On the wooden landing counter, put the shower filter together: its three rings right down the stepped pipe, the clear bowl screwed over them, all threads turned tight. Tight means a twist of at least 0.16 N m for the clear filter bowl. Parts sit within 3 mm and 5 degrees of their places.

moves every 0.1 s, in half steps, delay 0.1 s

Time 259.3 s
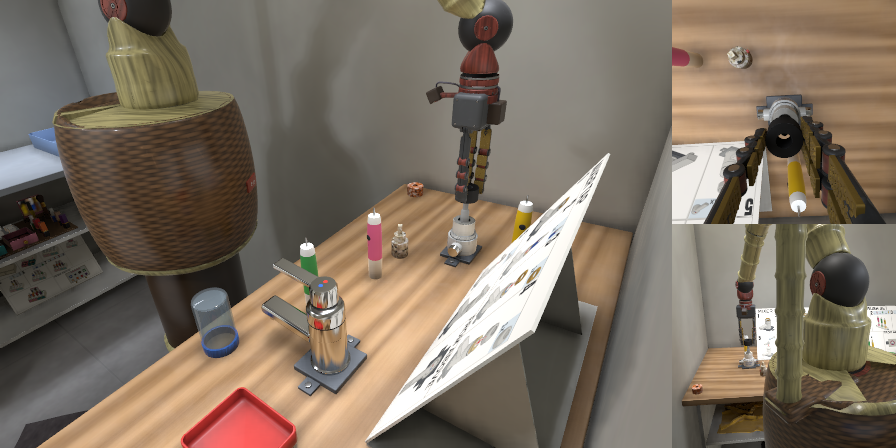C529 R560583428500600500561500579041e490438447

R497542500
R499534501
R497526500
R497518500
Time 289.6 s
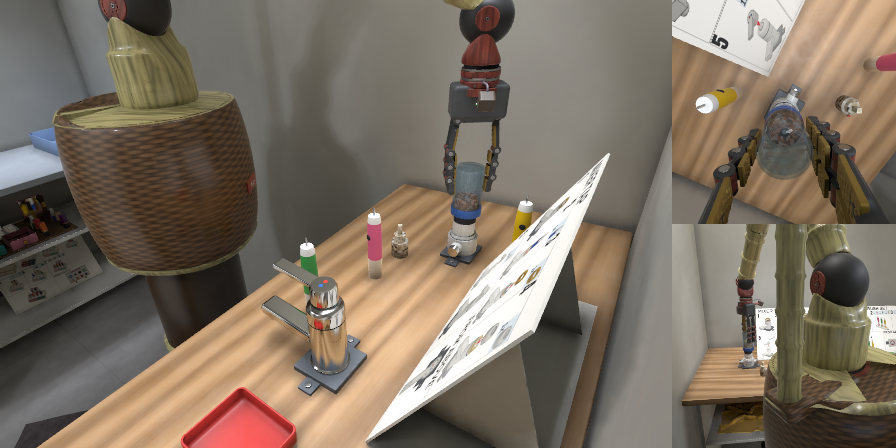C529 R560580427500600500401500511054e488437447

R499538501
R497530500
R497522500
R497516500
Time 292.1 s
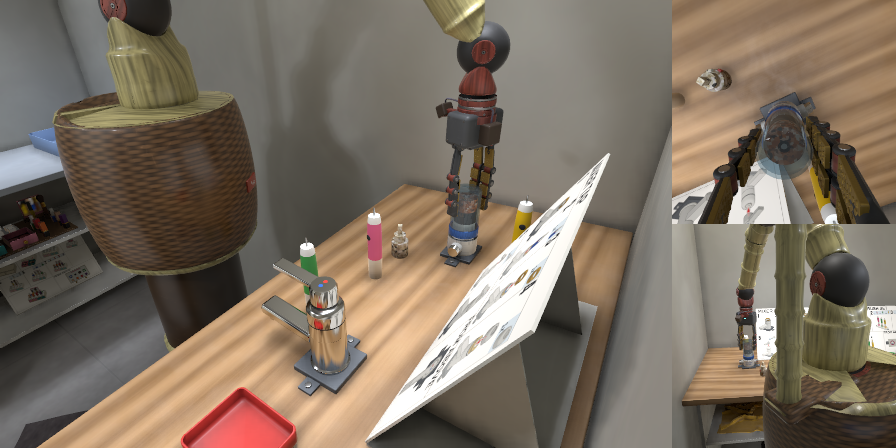C529 R559590428499600501590500543054e492444446

R499504493497602500500
R499504493497602500500
R499504493497602500500
R499504493497602500500
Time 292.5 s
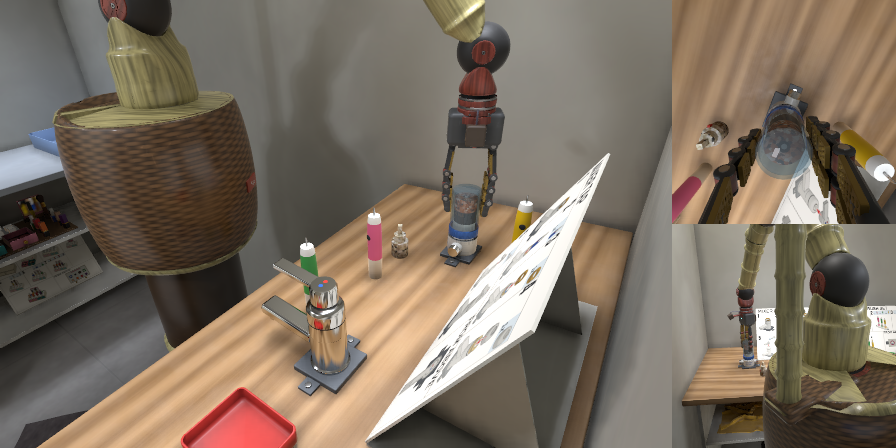C529 R560590428500600501595501468054e492444446

R499504493497602500500
R499504493497602500500
R497504494497598500500
R497504494497582500500
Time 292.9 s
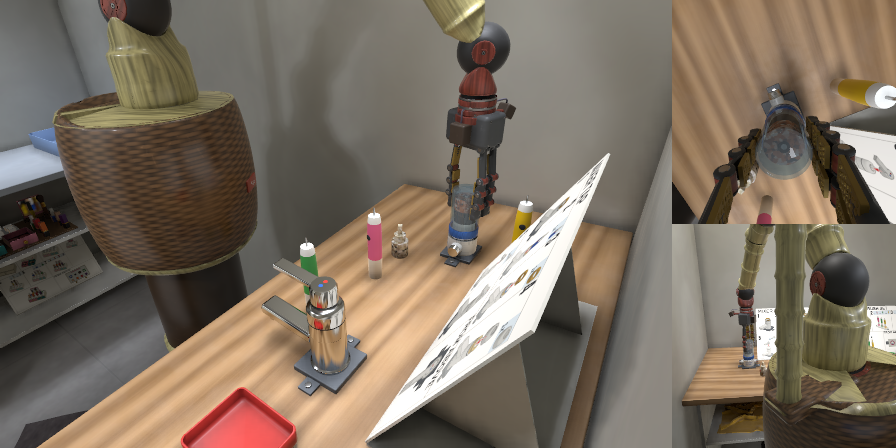C529 R560590428500600501547501412054e492444446

R497504494497560500500
R497504494497534500500
hold
hold
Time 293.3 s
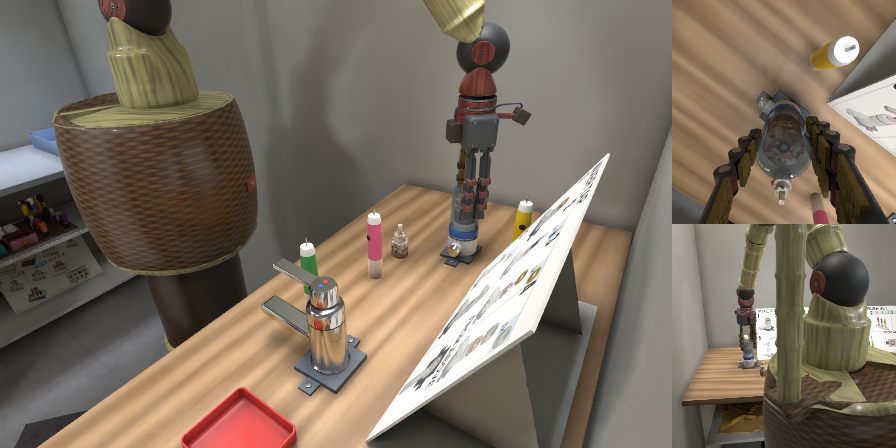C529 R560590428500600501503501400054e492444446

R499500499500500500500
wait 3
R497500500
hold
hold
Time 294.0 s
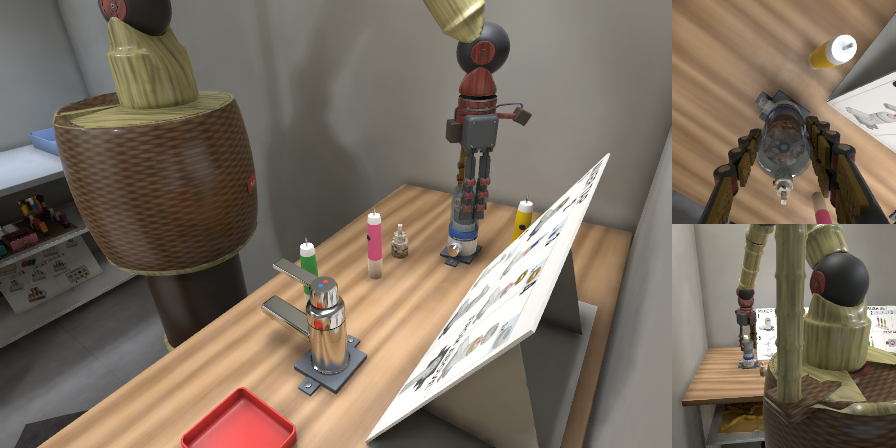C529 R560590428500600501502501400054e492444446

hold
R497500500500500500510
R497502497500500500509
R497504494499500501500
R497504494497492500500
R496504496497478500500
R496502498500452500500
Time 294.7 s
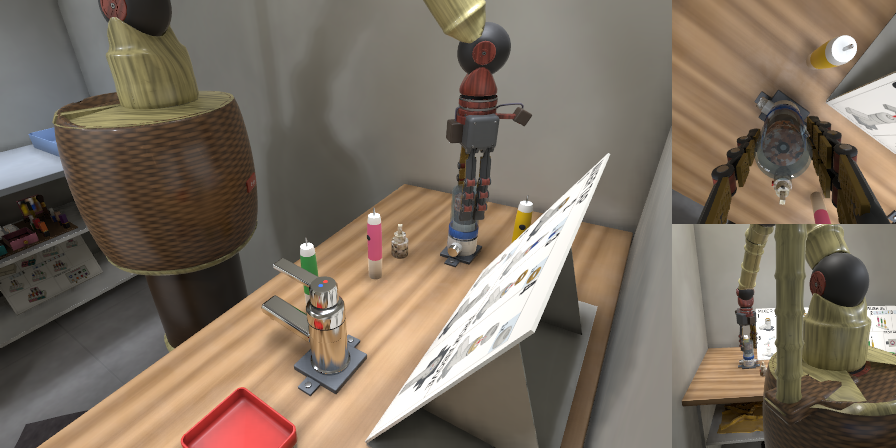C529 R560591428500600500504500400059e492444446

R499500501500430500500
R499500501500414500500
R499500501500402500500
R497500500500398500500
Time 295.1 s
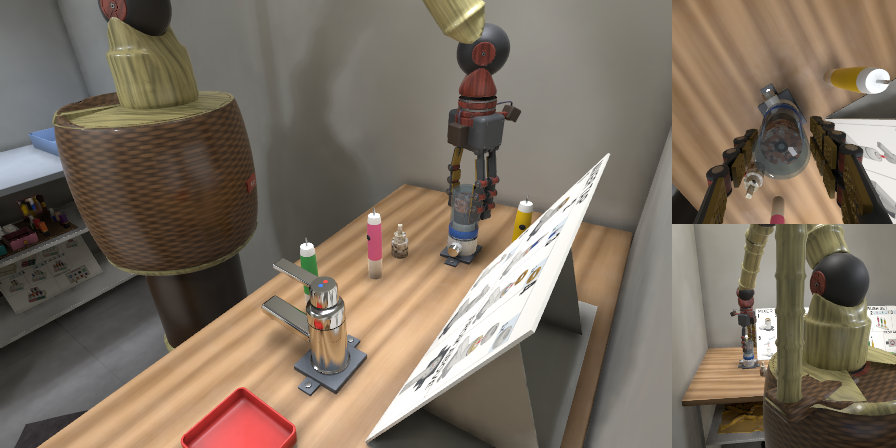C529 R560591428500600500550500414063e492444446

R497500500500398500500
R497500500500398500500
R499500501501396501500
R499500501501396501500
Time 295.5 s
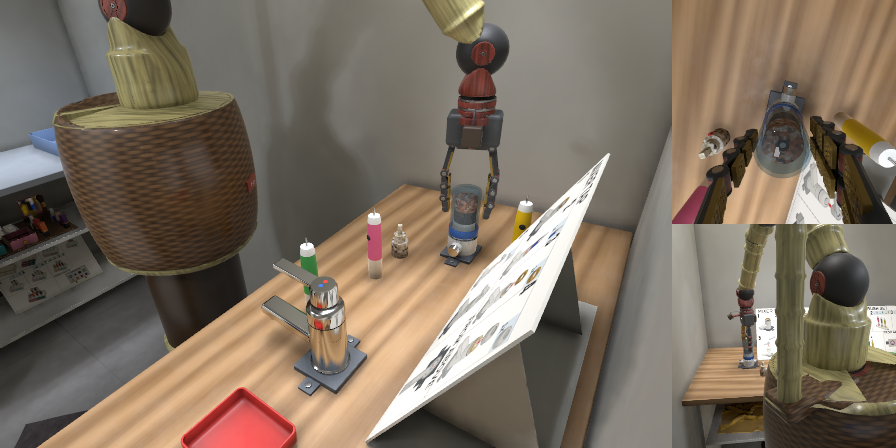C529 R560591428500600499596500474063e492444446

R500500500501398499500
R497500500501398499500
R497500500500398500500
R497500500500398500500
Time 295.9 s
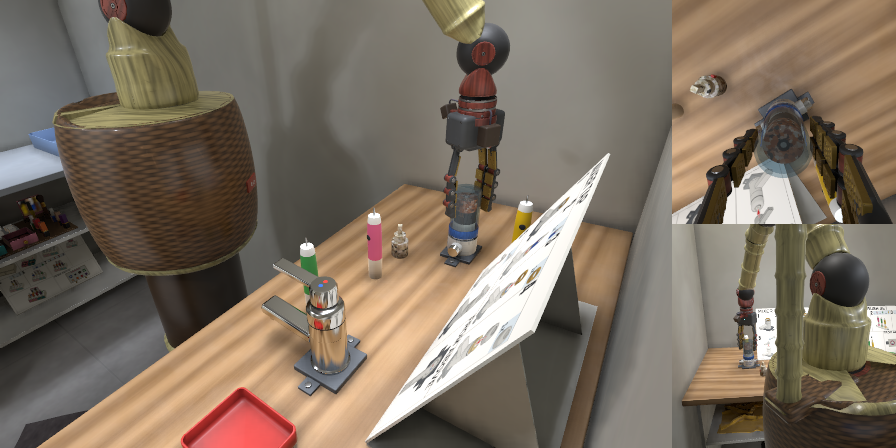C529 R560591428500600500587500549063e492444446

R499502501500398500500
R497502500500398500500
R497500500500398500500
R497500500500396500500
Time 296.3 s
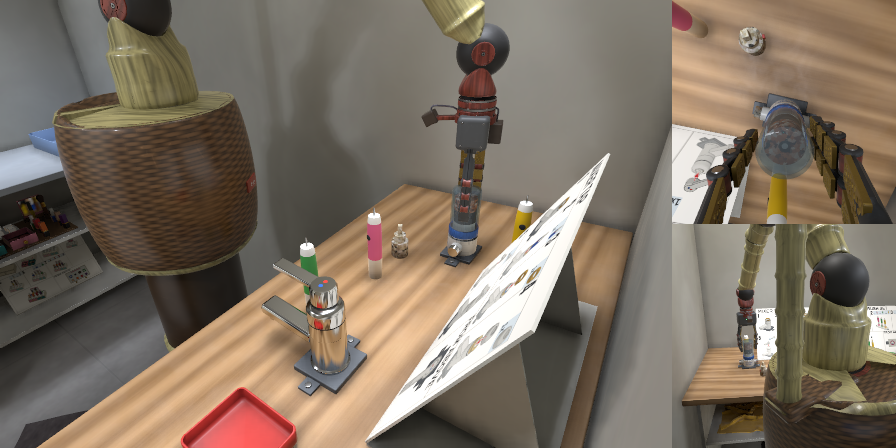C529 R560591428500600500528500596063e492444446

R499500501500396500500
R499500501500398500500
R500500500500398500500
R499500501500398500500
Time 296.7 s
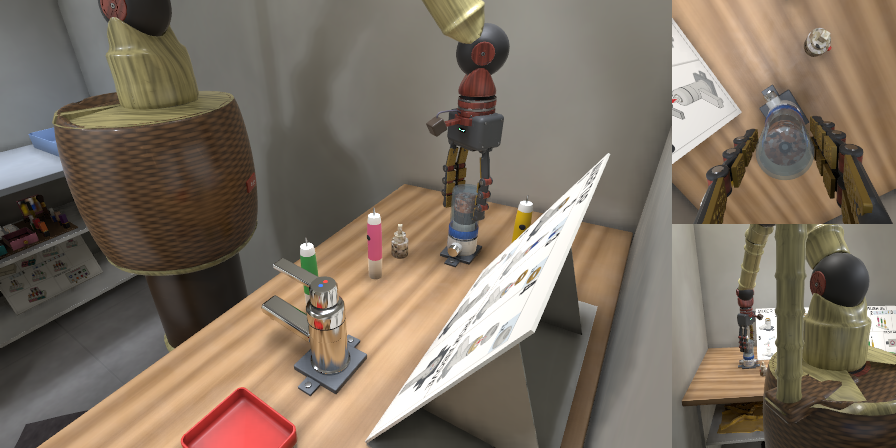C529 R560591428500600500452500588063e492444446

R497500500500398500500
R497500500500398500500
R497500500500398500500
R499500501501396499500
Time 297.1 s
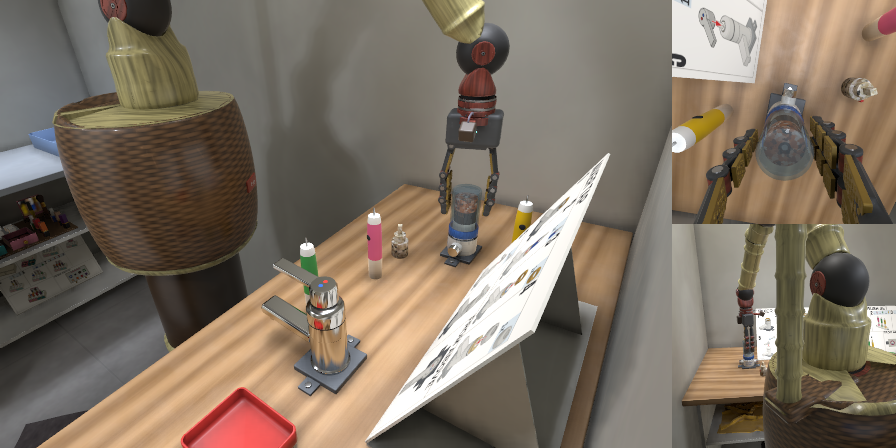C529 R560591428500600500404500529063e492444447

R499500501503396500500
R497500500500398500500
R500500500500400500500
R499500501500414500500
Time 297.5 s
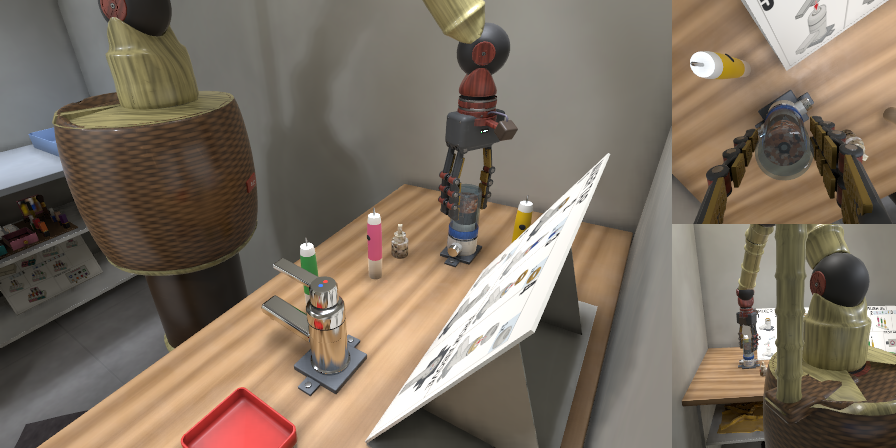C529 R560591428500600500411500454063e492444446

R499500501500432500487
R497502500500462500500
R497502500500492500500
R497500500500520500500
